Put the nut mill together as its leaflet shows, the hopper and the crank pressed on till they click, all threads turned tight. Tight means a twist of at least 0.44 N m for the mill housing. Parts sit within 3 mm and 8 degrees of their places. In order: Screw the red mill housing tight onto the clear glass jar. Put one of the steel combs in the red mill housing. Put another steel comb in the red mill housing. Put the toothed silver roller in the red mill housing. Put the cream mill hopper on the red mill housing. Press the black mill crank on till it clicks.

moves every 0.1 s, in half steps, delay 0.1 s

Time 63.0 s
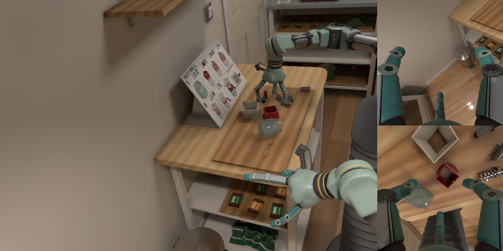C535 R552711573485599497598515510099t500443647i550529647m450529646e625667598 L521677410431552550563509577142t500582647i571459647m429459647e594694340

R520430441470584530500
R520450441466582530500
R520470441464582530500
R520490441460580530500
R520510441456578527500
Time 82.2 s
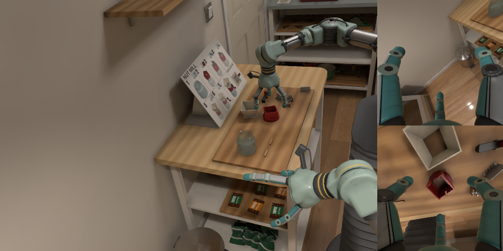C535 R551722580500600500593500537118t500433647i558534647m442533647e620658596 L521677410431552550563509577142t500582647i571459647m429459647e594694340

R504540500i496498500
R504550500t500502500i496498500m504498500
R504556500i496498500m504498500
R504558500t500501500i496497500m504498500
R502554502500500500500t500502500i496497500m504498500
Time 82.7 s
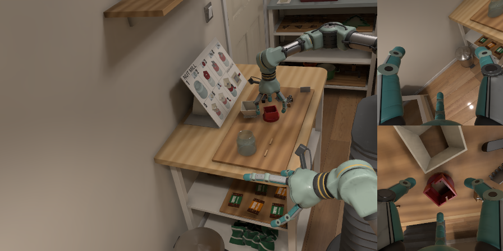C535 R551730580500600500593500537106t500438647i552530647m448530647e620663595 L521677410431552550563509577142t500582647i571459647m429459647e594694340

R502546500t500503500i496497500m504498500
R502538500t500504500i496498500m504498500
R504528500t500504500i496498500m504497500
R504518500t500503500i496498500m504497500
Rt500503500i496498500m504497500
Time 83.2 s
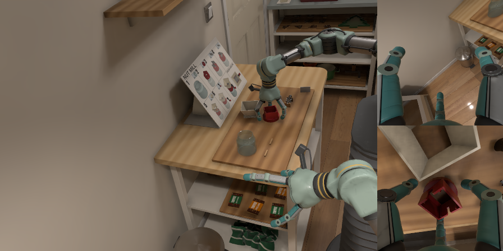C535 R551739580500600500593500537094t500443647i547527647m453527647e619669595 L521677410431552550563509577142t500582647i571459647m429459647e594694340

Rt500503500i496498500m504498500
Rt500504500i496497500m504498500
Ri496497500m504498500
Rt500504500i496497500m504498500
Rt500505500i496498500m504498500
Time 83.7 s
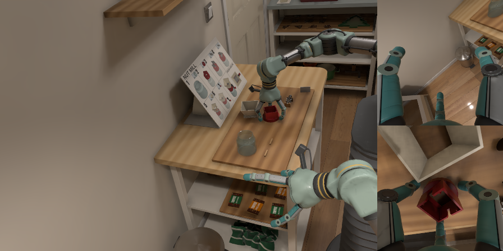C535 R551739580500600500593500537083t500448647i541524647m458524647e619670595 L521677410431552550563509577142t500582647i571459647m429459647e594694340

Ri496498500m504498500
Rt500505500i495498500m504497500
Rt500505500i495498500m504497500
Rt500505500i499500500m504497500
Rt500505500m500501500
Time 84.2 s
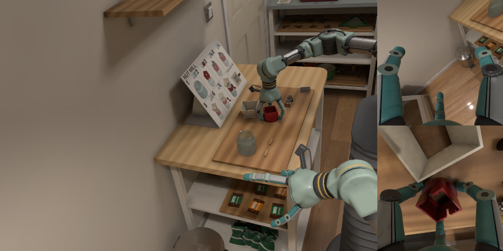C535 R551739580500600500593500537071t500455647i537521647m462521647e620670595 L521677410431552550563509577142t500582647i571459647m429459647e594694340

Rt500506499i491495498m509496498
Rt500518496i475486492m524487492
Rt500529490i462478482m538478482
Rt500532489i460477479m540477480
Ri461478480
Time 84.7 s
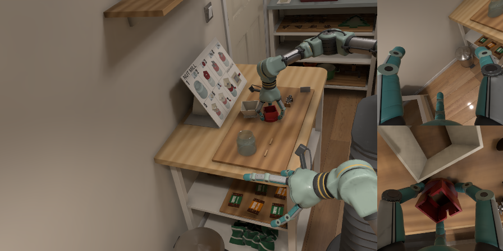C535 R551740580500600500593500537066t500458646i535520646m464521646e620670595 L521677410431552550563509577142t500582647i571459647m429459647e594694340

hold
R502494500
R502474500
R502446496500502500500
R500412476500512500500
R497388448500526500500e478420495
R492384411500544500500e465410480
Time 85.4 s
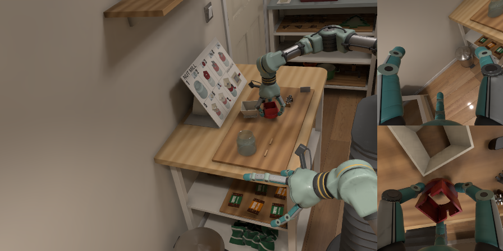C535 R551732578500600500594500535066t500458646i535520646m465521646e619666595 L521677410431552550563509577142t500582647i571459647m429459647e594694340

R485390381500558500500e448400463
R475404362500570498500
R459418355500578498500
R437434356498586498500
R417452360498590500500
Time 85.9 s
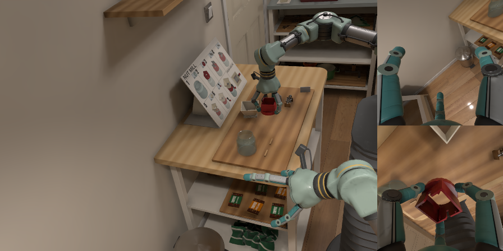C535 R546713556500600500600500495066t500458646i535520646m465521646e610648588 L521677410431552550563509577142t500582647i571459647m429459647e594694340

R398472375500588500500t500531489i461479480m538476481
R389490391500584502500
R393504413500572502500
R408508434500558502500
R429510455500544502500
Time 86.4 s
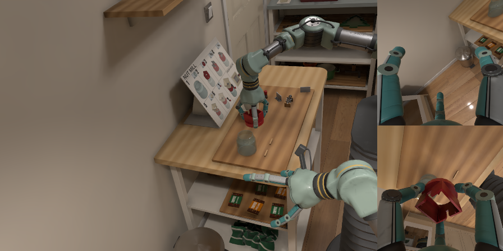C535 R526710534501600500583499444066t500458646i534520646m464520646e591642565 L521677410431552550563509577142t500582647i571459647m429459647e594694340

R448508471500530502500
R469506482500520502500
hold
hold
hold
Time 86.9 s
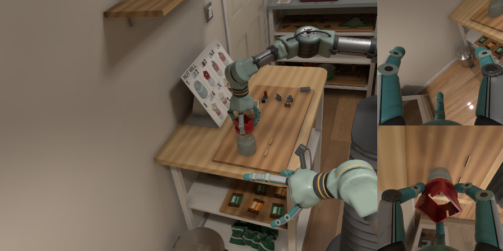C535 R517711529500600500572500430066t500458646i534520646m464520646e584645552 L521677410431552550563509577142t500582647i571459647m429459647e594694340

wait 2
R504506500502500502500
R504516498i462479481m539478481
R506526498504500504500
R506532498e496516498
R506530500e496510496
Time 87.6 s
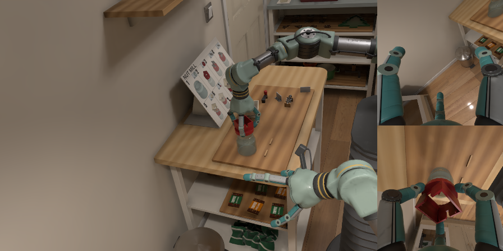C535 R517713528499600501572501430066t500458646i534521646m464520646e584646552 L521677410431552550563509577142t500582647i571459647m429459647e594694340

R504526500502500502500e496512494
R504520500
R504516500
hold
hold
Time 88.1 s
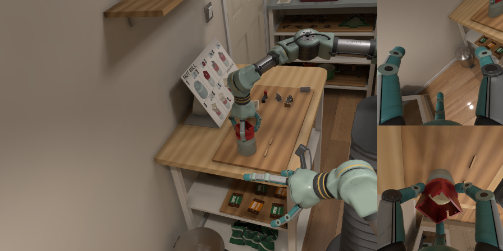C535 R517719528498600502572503430066t500458646i534521646m464521646e583648553 L521677410431552550563509577142t500582647i571459647m429459647e594694340

hold
hold
R504508502
R504512502
R502514500500520502500
R502514500498556502500
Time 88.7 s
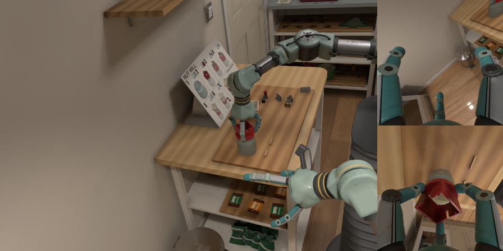C535 R517719528498600502571503430066t500458646i533521645m464520646e583648552 L521677410431552550563509577142t500582647i571459647m429459647e594694340

R502514500498590502500
R502514498496612504500
R500506500498622504500
R500508500498626504500
R500510502498628504500
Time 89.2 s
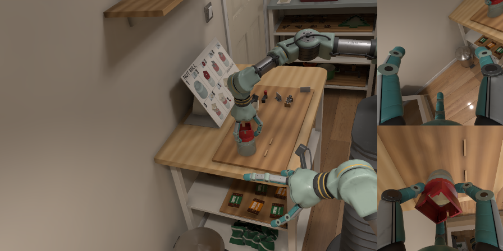C535 R517721528498600502528502404066t500458646i534520645m464521646e583647551 L521677410431552550563510577142t500582647i571459647m429459647e593694340

R500514502498630504500
R500514502498630504500
R500516504498630504500
R500516504498630504500
R500516504498630504500
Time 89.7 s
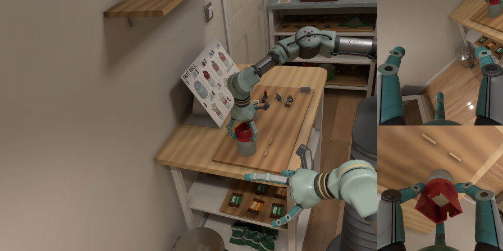C535 R517721528498600502448501414066t500458646i534520645m465521646e582644549 L522677410431552550563509577142t500582647i571459647m429459647e593694340

R500518504498630504500i462478481
R500518506498628504500
R500518506498628504500
R502518506498628504500
R502518506498630504500
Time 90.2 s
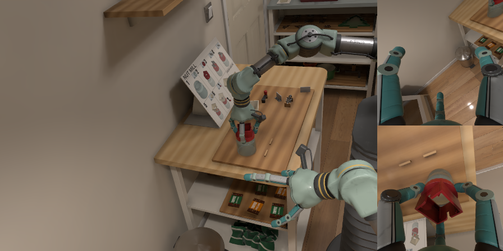C535 R516721528499600502402499481066t500458646i535519645m465521646e582641546 L522677410431552550563509577142t500582647i571459647m429459647e593693340

R502520506500630504500
R502520506500630504500
R504518506500630504500
R504518506500630504500
R504518506500628504500
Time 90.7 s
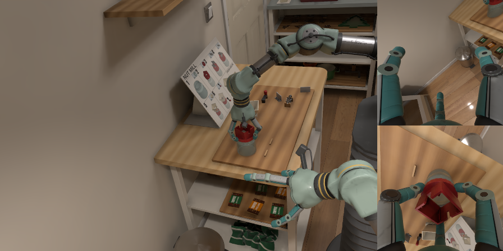C535 R516721528499600502420498560066t500458645i534519645m465521646e582638543 L522677410431552550563509577142t500582647i571459647m429459647e593693340

R506518506500628504500
R506518506500628504500
R506518506500630504500
R506518504500618504500
R506518504500586504500
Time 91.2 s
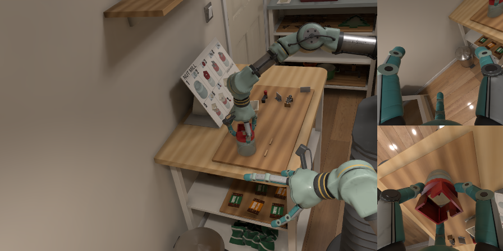C535 R516721529499600501491498600066t500458645i535519646m465521645e581635539 L521677410431552550563509577142t500582647i571459647m429459647e593693340

hold
hold
R504516504
hold
hold
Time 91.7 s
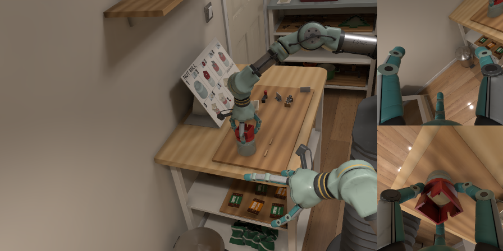C535 R517722529498600501527500596066t500458645i535519646m465521645e582634538 L521677410431552550563509577142t500582647i571459647m429459647e593693340

R502496500500500498500t500521495i474485490m526485491
R502492498t500505499i493496499m507496499e497514510
R502492498498500496500t500499500i501500500m499500500e497520512
R502492498t500498500i501501500m498501500e497518510
Rt500497500i502501500m498501500e497516508
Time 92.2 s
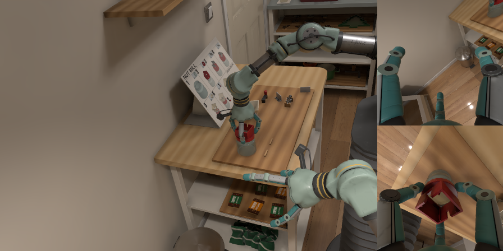C535 R516721529500600500528500596070t500456646i536520646m463522646e582635540 L521677410431552550563509577142t500582647i571459647m429459647e593693340

R504492498t500495500i505503500m496502500
R504494498t500493501i508505500m493504501
R504496498500492500500t500496501e499520512
R504498500500452500500i504503501m496502501e500544534
R504500500498408500500i501501500m499500500e501570552
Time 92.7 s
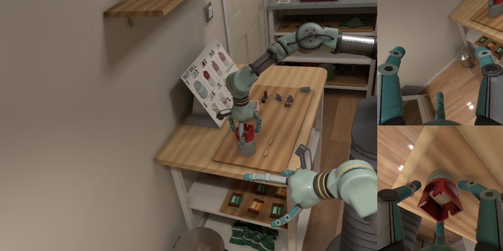C535 R516720528500600500526500597085t500449646i544525646m456526647e582636541 L521677410431552550563509577142t500582647i571459647m429459647e594694340

R504498504500370500500e505574552
R502496506500352500500
R502496506500344502500
R502496502500342500500
R504498500500340500500
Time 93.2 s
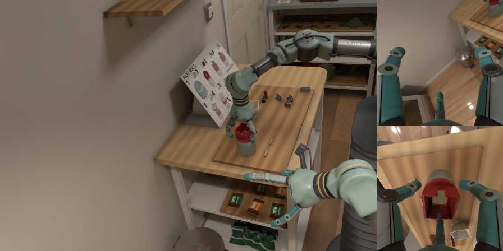C535 R516721528500600500445500583085t500450647i544525646m456525647e582647550 L521677410431552550563510577142t500582647i571459647m429459647e594694340

R504498500500340500500
R504498502500340500500
R504498502500338500500
R504498502500338500500
R504498500500338500500e498532498
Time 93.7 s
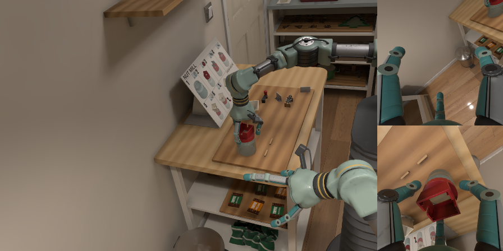C535 R516721528500600500400500494085t500450647i544525646m456525647e583654552 L521677410431552550563509577142t500582647i571459647m429459647e594694340

R504496500500340500500
R504498500500340500500
R504498500500338500500
R504498500500338500500
R502496500500338500500
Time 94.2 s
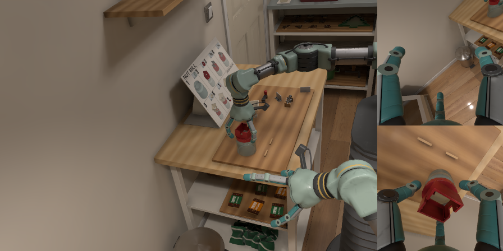C535 R516721528500600500456500410085t500450647i544525646m456525647e583660553 L521677410431552550563509577142t500582647i571459647m429459647e594694340

R504498500500340500500e499524492
R502498500500340500500
R504498500500340500500
R504496500500338500500
R504496502500346500500
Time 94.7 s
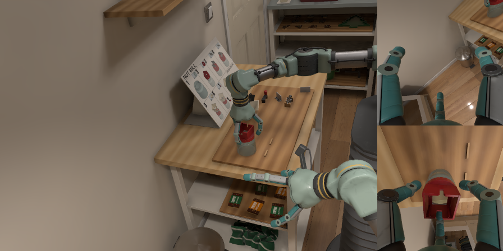C535 R516721528500600500556500417085t500450647i544525646m456525647e583665552 L521677410431552550563509577142t500582647i571459647m429459647e594694340

R504498500500384500500
hold
hold
hold
hold
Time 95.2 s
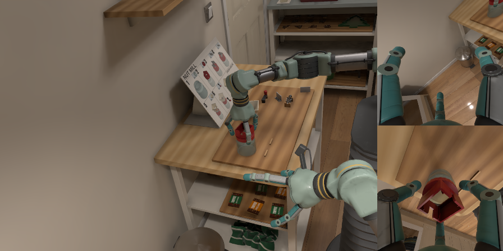C535 R516721528500600500593500464085t500450647i544525646m456525647e583668551 L521677410431552550563509577142t500582647i571459647m429459647e594694340

hold
Rt500504500i496498500m504498500
Rt500505500
Rt500505500i495497500m504498500
Rt500505500i496497500m504498500
Rt500505500i496498500m504497500
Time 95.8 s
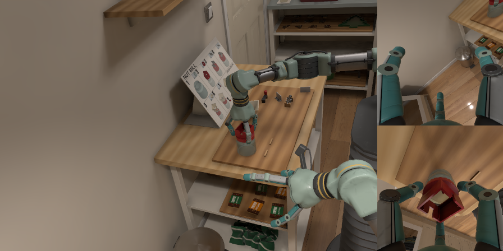C535 R516721528500600500593500464077t500454647i540523646m459523647e583668551 L521677410431552550563509577142t500582647i571459647m429459647e594694340

Rt500505500i496498500m504497500
Rt500500499i500501500m504497500
R504502502t500505499i493496499m507496499
R504508500t500518496i478487494m522488494
R504514502t500530491i464479485m535480485
R504516502t500533488i461477481m538478481
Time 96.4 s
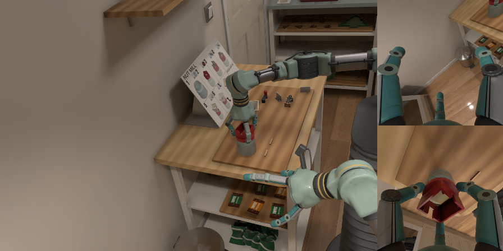C535 R516721528500600500593500464069t500458646i537522646m464521646e583669551 L521677410431552550563509577142t500582647i571459647m429459647e594694340

R504522502
R504526500m538479482
R504530500
R506536500
R506538502
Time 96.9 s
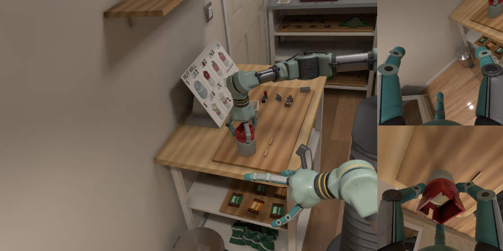C535 R516722528499600500593501464066t500460646i536521645m464520645e583669551 L522677410431552550563510577142t500582647i571459647m429459647e593694340

R506540502
R506542502
hold
R506542500
R506544500
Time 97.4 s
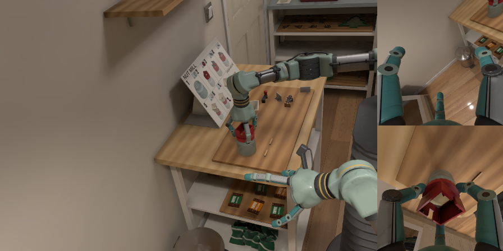C535 R516722528499600500593501464066t500461645i536522645m464520645e583670551 L522677410431552550563510577142t500582647i571459647m429459647e593693340

hold
R506542502498504496500
R506542502498534496500
R506542502498570498500
R506544502500600498500
R506544502498616498500
R506542502498622498500
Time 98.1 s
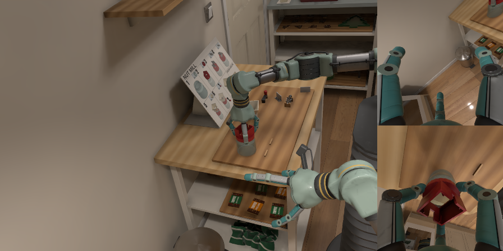C535 R516722528499600500581501442066t500461645i538520645m466522645e583669551 L522677410431552550563509577142t500582647i571459647m429459647e593693340

R506542502498624498500
R506542500498626496500
R506544500498626498500
R506544500498626498500
R506546500498626498500
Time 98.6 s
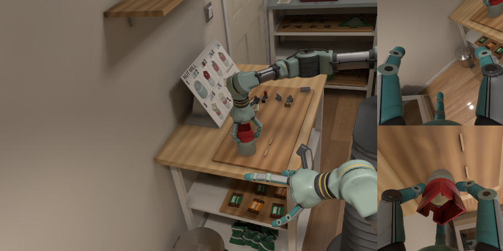C535 R516722528499600501515501401066t500460645i538520644m466521645e583666551 L522677410431552550563510577142t500582647i571459647m429459647e593693340

R506546498496626498500
R506546498498626498500
R506546498498626498500
R506546498498624498500
R504548498498624500500
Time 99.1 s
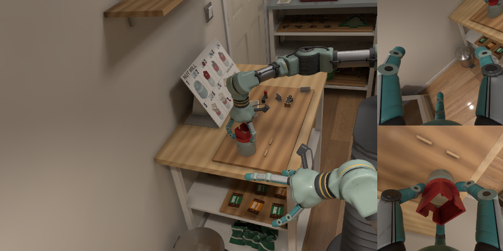C535 R516722529499600501439500421066t500460645i538519644m466521645e582664551 L522677410431552550563510577142t500582647i571459647m429459647e593693340

R504548498498626500500t500531490i461480484
R504548498498626500500
R504548498498626498500
R504548498498626498500
R502548498498626498500
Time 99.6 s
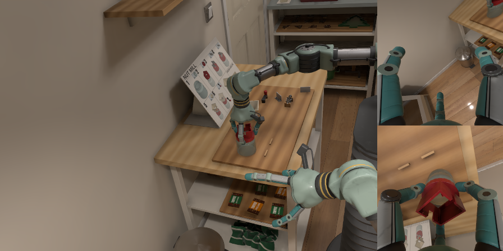C535 R516723529499600501401499489066t500459645i537519644m465520645e582661552 L522676410431552550563510577142t500582647i571459647m429459647e593694340

R502550498498620500500
R502550498498600500500
R502550498498582500500
R502548498500566498500
R502548500500560498500
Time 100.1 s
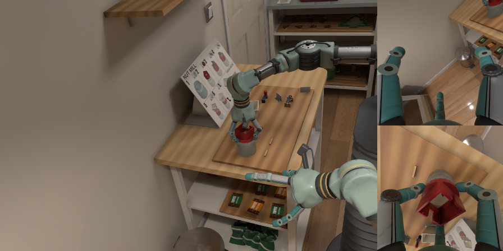C535 R517723528499600500418499557066t500460645i537520644m465520644e582658552 L522676410431552550563510577142t500582647i571459647m429459647e593694340

R500548500500556498500
R500548500500556500500
R500548500500556498500
R500548500500556498500
R500548500500556498500
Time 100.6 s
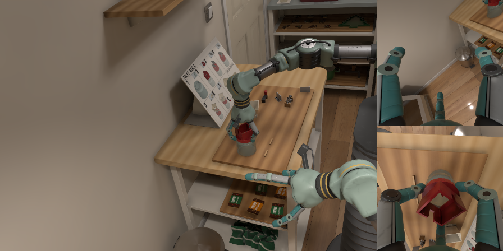C535 R517723528499600500443499582066t500460645i538519644m466522644e582656551 L522676410431552550563510577142t500582647i571459647m429459647e593694340

R500548500500554498500
R502548500500544498500
R502548502500536498500
R504546502500528498500
R504546504500524496500m532476485
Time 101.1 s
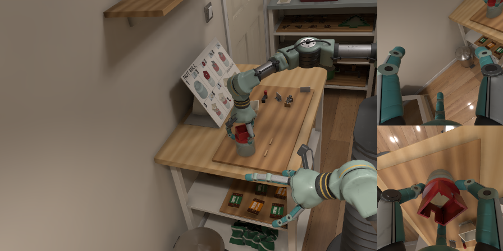C535 R516723528498600500470500595066t500460645i541517644m469524643e582655551 L522676409431552550563510577142t500582647i571459647m429459647e593693340

R502546504500522496500
R502546504500520496500
R502546504500516496500
hold
hold
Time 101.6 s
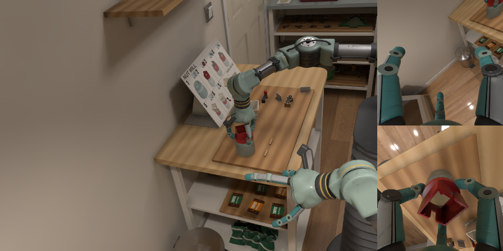C535 R516723528498600500480500598066t500460645i542515644m471525643e582655552 L522676409431552550563510577142t500582647i571459647m429459647e593693340

hold
R504548506500508494500
R504552506500512494500
R504554506502514494500
R504556506502516494500
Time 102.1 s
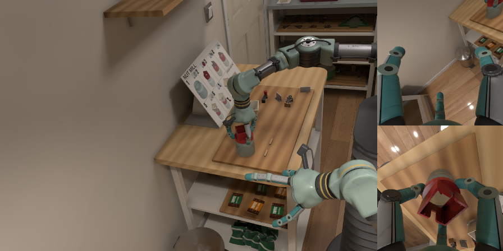C535 R516723528498600499483500599066t500460645i543515644m472525643e582655552 L522676410431552550563510577142t500582647i571459647m429459647e593693340

R504556506502518494500
R504556506500522494500
R504556506500526494500
R504554506500526494500
R504554506502528494500
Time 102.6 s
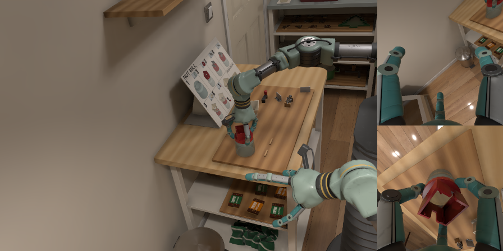C535 R516723527497600499493501600066t500460645i544514644m473526642e583655552 L522676409431552550563510577142t500582647i571459647m429459647e593693340

R504554506500526494500
R503554508500522494500
R503554508
hold
hold
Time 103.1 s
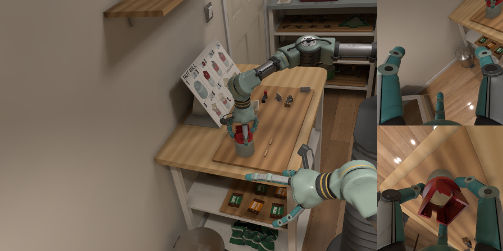C535 R516723527497600499504501600066t500460645i545513644m474526642e583654552 L522676409431552550563510577142t500582647i571459647m429459647e593693340

hold
R496524504503498492500t500524493i465485490m522483492
R490500499503492492500t500508499i487496499m508493499
R488494499t500499500i500500501m500500501
Rt500498500i502500500m499501500
Rt500498499i503500500m499502499
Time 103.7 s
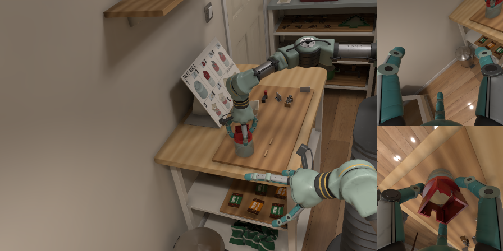C535 R515723527499600500501500600069t500458645i545514644m472526643e582654550 L522677410431552550563510577142t500582647i571459647m429459647e593693340

R504496496t500497500i503501500m498502500
R508482499t500489501i505510502m486504503
R506468498i502511502m483505504
R504444500i499510502m484500503
R502426500i497506501m492497501
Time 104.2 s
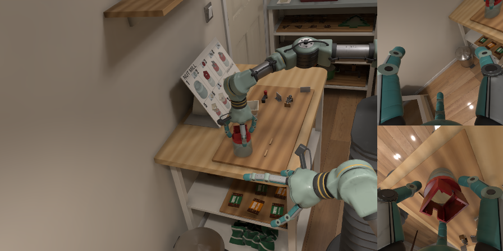C535 R514722527500600500501500600087t500448646i550521646m461530645e581653549 L521677410431552550563509577142t500582647i571459647m429459647e593694340

R502418500
R504424500t500500501
R506444500
hold
hold
